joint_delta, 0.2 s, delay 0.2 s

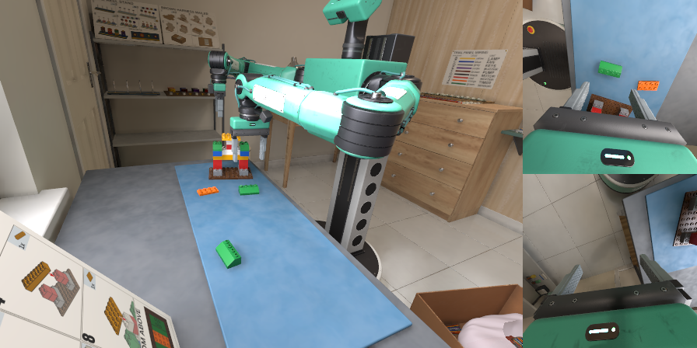R joints 100 67 -90 123 -82 96 -113, 464 -320 192, 0 -1 -100, 18 98 -1, 110. L joints 86 35 -84 116 89 -95 -14, 488 102 130, -1 1 -100, 100 -8 -1, 77. Torso joints 512. Base. Camera 776 788 401, -40 -82 -40, -91 42 6

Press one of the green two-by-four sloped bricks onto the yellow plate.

R500500500500499500500500 L451515470502440536438500 B500500500
